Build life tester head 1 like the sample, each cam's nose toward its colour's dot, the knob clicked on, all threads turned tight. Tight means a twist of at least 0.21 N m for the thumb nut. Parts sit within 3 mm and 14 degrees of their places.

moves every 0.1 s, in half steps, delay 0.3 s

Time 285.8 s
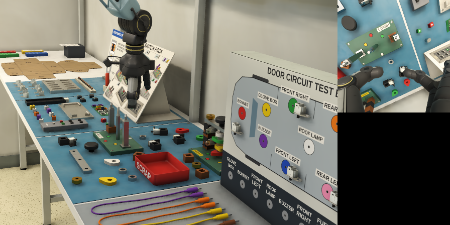C517 R477610645499599514492486599048t500463658i530625657m500534660r470625657e415474565

R556532491504414502500
R558534491504412502500
R560536491504410504500
R560536491502410504500
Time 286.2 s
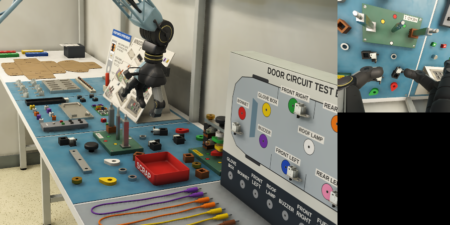C517 R488616643489599512437484576048t500463658i530625657m500534660r470625657e432486560

R560536493502410504500
R558536493502408504500
R556534493500412504500
R546528494500428502500
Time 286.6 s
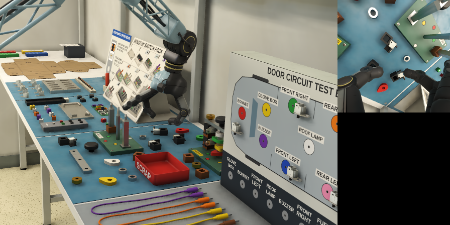C517 R500624641481598504404480521048t500463658i530625657m500534660r470625657e448503558

R532520498500446502500
R520512497498466500500
R512508499498480500500
hold
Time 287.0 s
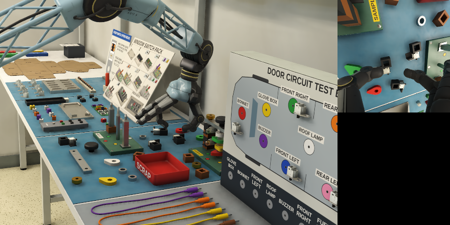C517 R510630639478597494408478469048t500463658i530625657m500534660r470625657e456517561

R500500498500498498500
hold
R500500500
R500500500500500500500
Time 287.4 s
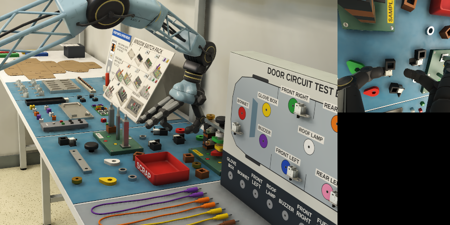C517 R512631639479597491411477461048t500463658i530625657m500534660r470625657e457520563

R500500500
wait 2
R502512498t500502500m500498500
R504524498t500505500m500495500
R504534498
R502532500m500495500
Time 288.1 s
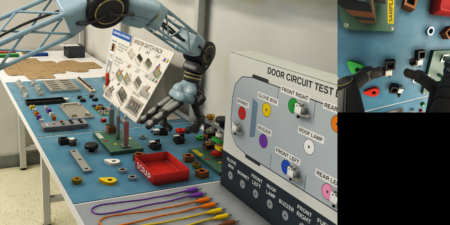C517 R512631639480597491411478461048t500463658i530625657m500534660r470625657e457520563

R502524498t500504500m500495500
R502516498t500505500m500495500
Rt500505500m500495500
Rt500504500m500495500
